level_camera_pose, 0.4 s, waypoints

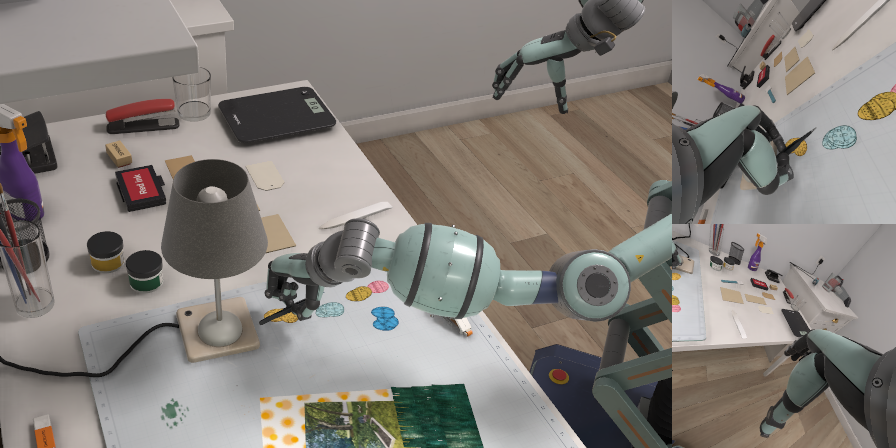R 378 765 1311, 0 100 0, -92 0 38, 96, tips 15 -12 123, 21 106 124, 4 106 125, -13 107 122. L -34 946 945, -20 97 -13, 64 3 -77, 0, tips 18 -36 106, 19 -54 108, 6 -44 64, -10 -42 58. Camera 984, 3 63 78, 100 -4 0
R594691578500600500408500538096t500500500i500500500m500500500r500500500 L492736486480597487564503423000t500500500i500500500m500500500r500500500

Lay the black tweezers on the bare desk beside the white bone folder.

R600691586500600500408500538096 L494735511477597490564507423000t501497498i500503498r500500499
